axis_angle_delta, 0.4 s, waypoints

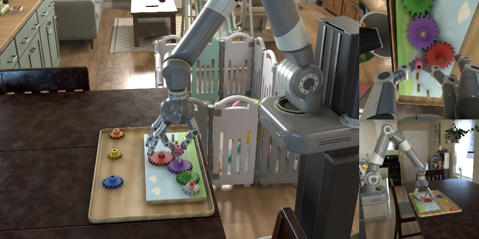R 482 -49 67, 0 0 -100, 99 -11 0, 16, tips 0 -21 175, 30 95 176, 0 18 177, -30 95 176. Base. Camera 815 1259 845, -22 -86 -45, -97 26 -1

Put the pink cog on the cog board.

position: 0.0 0.0 -0.9; rotation: -0.01 -0.79 0.62 0.1; gripper: 0.1; thumb: 0.0 0.9 -0.4; index: 0.0 0.0 0.0; middle: 0.0 -1.5 -0.6; ring: 0.0 0.0 0.0
base: 0.0 0.0 0.0
